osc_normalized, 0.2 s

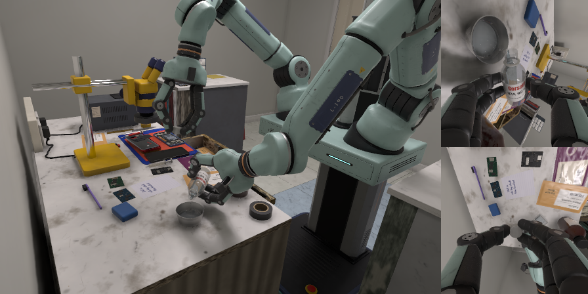R 664 -60 215, 25 10 -96, -96 16 -24, 12, tips 0 -19 176, 15 15 177, -15 16 178. L 631 11 73, 22 -79 -57, 44 -45 78, 36, tips 0 29 176, 15 -29 178, -15 -29 178. Camera 975 577 459, -54 -75 -39, -82 57 5

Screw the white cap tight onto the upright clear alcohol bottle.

[0.000, 0.000, 0.000, 0.000, 0.000, 0.000, 1.00, 0.000, 0.000, 0.000, 0.000, 0.000, 0.000, 0.000, 0.000, 0.000, 0.000, 0.000, 0.000, 0.000, 0.000, 0.000, 0.73, 0.000, 0.000, 0.000, 0.000, 0.000, 0.000, 0.000, 0.000, 0.000]
